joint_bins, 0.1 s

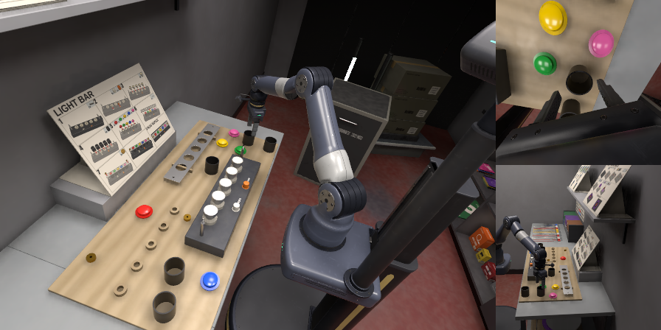R joints 48 55 56 0 70 -78, 447 -437 98, 0 0 -100, 49 -87 0, 72. Torso joints 538. Base. Camera 266 674 795, 11 -77 -63, -95 -28 17

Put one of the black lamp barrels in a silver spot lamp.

128 131 128 128 125 128 166 128 128 128 128
